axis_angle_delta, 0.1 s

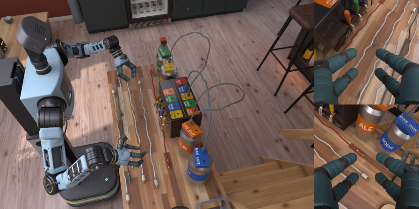R 403 -415 259, 72 24 -66, 53 -80 29, 28, tips 19 -22 131, 19 22 131, -19 22 131, -19 -21 131. L 437 115 212, 32 -64 -70, -89 -45 1, 27, tips 18 22 131, 19 -22 131, -19 -22 132, -19 22 131. Base. Camera 399 -929 1206, 11 63 -77, 98 -21 -3

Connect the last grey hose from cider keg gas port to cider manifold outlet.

right position: -3.2 1.3 -3.9; rotation: -0.42 0.60 0.68 20.2; gripper: 2.8; thumb: 0.0 -0.1 0.0; index: 0.0 0.1 0.0; middle: 0.0 0.0 0.0; ring: 0.0 -0.1 0.0
left position: -4.4 5.5 -2.9; rotation: 0.71 0.34 -0.62 16.2; gripper: 2.8; thumb: 0.0 0.0 0.0; index: 0.0 -0.1 0.0; middle: 0.0 0.0 -0.1; ring: 0.0 0.0 0.0
base: 0.0 0.0 0.0
